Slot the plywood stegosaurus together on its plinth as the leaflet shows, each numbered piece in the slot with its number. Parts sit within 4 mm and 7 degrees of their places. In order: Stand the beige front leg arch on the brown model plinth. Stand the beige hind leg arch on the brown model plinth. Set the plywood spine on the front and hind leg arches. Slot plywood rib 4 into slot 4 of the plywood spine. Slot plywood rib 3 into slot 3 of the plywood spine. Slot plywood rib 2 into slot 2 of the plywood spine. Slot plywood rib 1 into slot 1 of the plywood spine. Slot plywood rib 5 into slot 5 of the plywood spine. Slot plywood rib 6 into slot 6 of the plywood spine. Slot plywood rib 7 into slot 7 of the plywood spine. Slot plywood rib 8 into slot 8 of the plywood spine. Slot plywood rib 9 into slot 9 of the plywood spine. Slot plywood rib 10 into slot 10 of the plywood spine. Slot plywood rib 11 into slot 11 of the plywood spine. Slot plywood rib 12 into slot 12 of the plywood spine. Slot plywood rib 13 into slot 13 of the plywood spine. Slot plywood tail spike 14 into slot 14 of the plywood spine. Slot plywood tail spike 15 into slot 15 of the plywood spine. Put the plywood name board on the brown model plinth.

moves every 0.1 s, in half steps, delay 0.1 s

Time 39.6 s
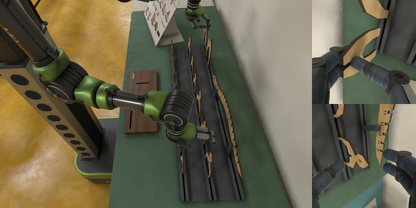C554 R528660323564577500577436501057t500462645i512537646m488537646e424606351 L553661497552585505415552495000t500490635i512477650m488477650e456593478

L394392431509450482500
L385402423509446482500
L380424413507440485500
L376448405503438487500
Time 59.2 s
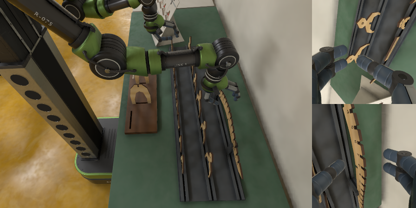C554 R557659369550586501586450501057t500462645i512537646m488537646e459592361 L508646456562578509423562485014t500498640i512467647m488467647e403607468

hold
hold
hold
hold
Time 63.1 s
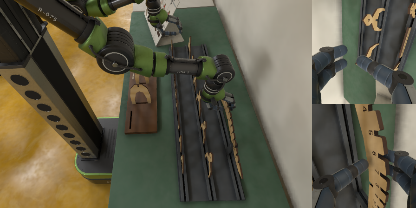C554 R558675369550587501587450500015t500500641i512532647m488532647e464588362 L512645462564577500423564499014t500498640i512467647m488467647e404607467

Ri500492501m500492501
R497498500t500502499i500490500m500490500
Rt500503499i500490500m500490500
Rt500504498i500489499m500489499
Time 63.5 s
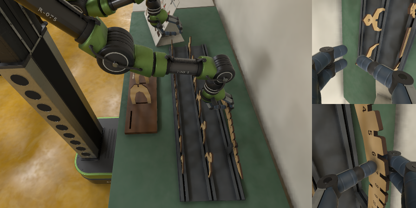C554 R558675369550587501587450500000t500509634i512524649m488524649e464588362 L512645462564577500423564499014t500498640i512467647m488467647e404607467

Rt500505497i500488498m500488498
Rt500507496
Rt500508495
Rt500510494
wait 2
R497486500
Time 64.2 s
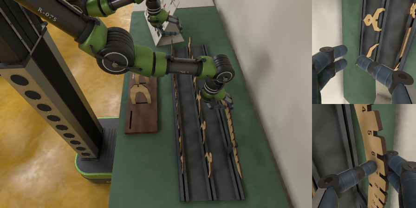C554 R558675369550587501587450500000t500510635i512523650m488523650e464588362 L512645462564577500423564499014t500498640i512467647m488467647e404607467

R500472500
R500450500
R496434502
R473430512500500497500
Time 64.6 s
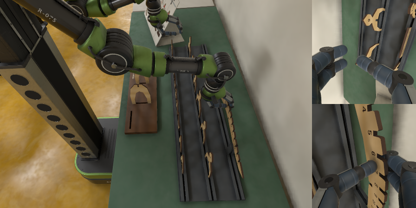C554 R558671370549587501587451501000t500510636i512523650m488523650e463589362 L512645462564577500423564499014t500498640i512467647m488467647e405607467

R448434526498498496500
R420442539498498496500
R400450552498498496500
R381458560498498496500
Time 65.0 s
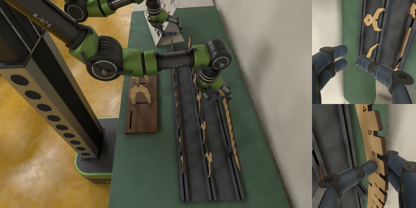C554 R552661373551586501586449501000t500510635i512523650m488523650e453595362 L512645462564577500423564499014t500498640i512467647m488467647e404607467

R367466565498498496500
R359472566500498497500
R352478566501498496500
R349484566
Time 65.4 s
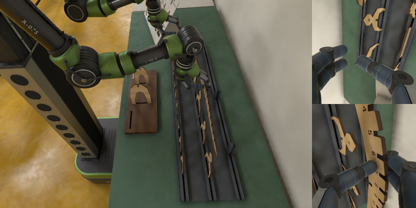C554 R531654383553585500585447503000t500510635i512523650m488523650e433604363 L512645462564577500423564499014t500498640i512467647m488467647e405607467

R345488565
R346490563503498500500
R344494562503500502500
R347496562
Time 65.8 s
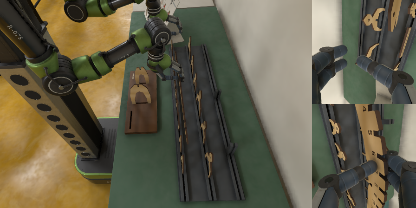C554 R506652394554584501584446503000t500510635i512523650m488523650e413607359 L512645462564577500423564499014t500498640i512467647m488467647e405607467

R350498562502500504500
R358502558501500506500
R366506554502502507500
R382512546501502506500
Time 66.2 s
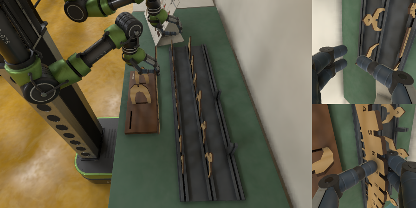C554 R482651404553585501585447503000t500510635i512523650m488523650e400607351 L512645462564577500423564499014t500498640i512467647m488467647e405607467

R402518539501502506500
R436528524
R466536512
R486530505
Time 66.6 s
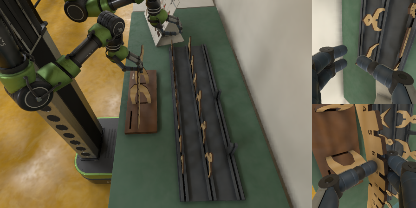C554 R465654410551586500586449501000t500510635i512523650m488523650e397606345 L512645462564577500423564499014t500498640i512467647m488467647e405607467

hold
hold
hold
hold
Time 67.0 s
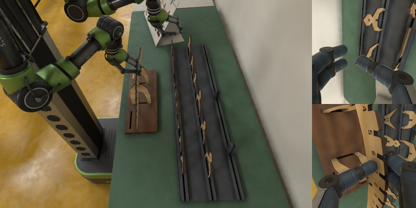C554 R464658411550587501587450501000t500510635i512523650m488523650e397606344 L512645462564577500423564499014t500498640i512467647m488467647e405607467

hold
R498502499500500503500
R498508499501500506500
R498512499500500507500
R498512499
R497514500
